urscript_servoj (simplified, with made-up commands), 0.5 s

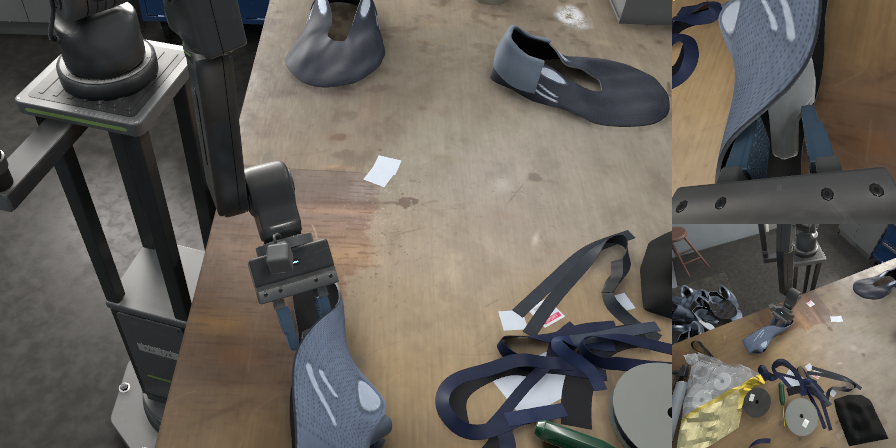R joints 33 55 127 -162 53 5, 372 -244 33, 48 -62 -63, -81 -58 -5, 33. Camera 546 -694 723, -21 66 -72, 96 30 0
servoj([0.5798, 0.9649, 2.2160, -2.8206, 0.9329, 0.0848])
rq_move(165)

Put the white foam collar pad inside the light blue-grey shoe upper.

servoj([0.5644, 0.7582, 2.3535, -2.7666, 0.7238, 0.0362])
rq_move(102)
